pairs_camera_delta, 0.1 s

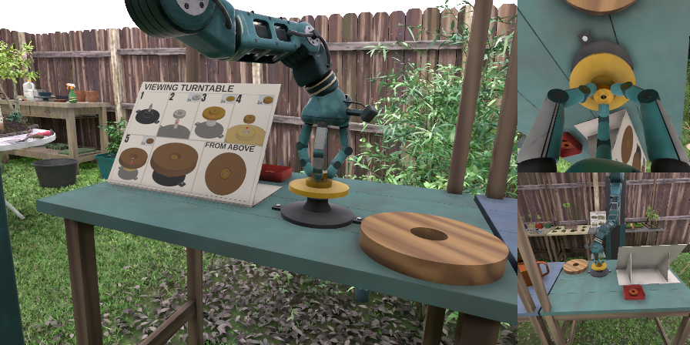R 122 -4 694, -7 97 21, -97 -2 -24, 27, tips 0 -22 154, 19 11 153, -19 11 154. Base. Camera 239, 3 -98 -22

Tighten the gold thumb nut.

position x=-1 y=+0 z=+0 rotation rx=-0.5 ry=+12.1 rz=+3.2 grip=-16 thumb thumb_x=+0 thumb_y=+14 thumb_z=-8 index index_x=-16 index_y=-9 index_z=-10 middle middle_x=+17 middle_y=-10 middle_z=-11 | base forward=+0 left=+0 turn_left=+0.0
